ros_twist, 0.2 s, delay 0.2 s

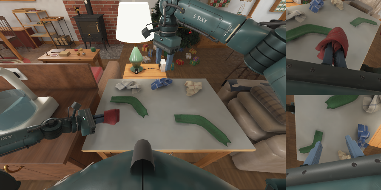R 546 -91 1086, 0 0 -100, 88 47 -1, 60. L 399 171 881, 49 -78 -39, -84 -54 0, 6. Base. Head 0 45. Camera 111 0 1324, 71 0 -71, 0 -100 0

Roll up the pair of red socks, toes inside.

right_twist: {linear: {x: 0.000, y: 0.000, z: 0.000}, angular: {x: 0.00, y: 0.00, z: 0.00}}
right_gripper: {position: 0.060}
left_twist: {linear: {x: 0.006, y: -0.007, z: 0.006}, angular: {x: 0.01, y: -0.03, z: 0.00}}
left_gripper: {position: 0.004}
cmd_vel: {linear: {x: 0.000, y: 0.000}, angular: {z: 0.00}}
head: {pan: 0.00, tilt: 0.00}
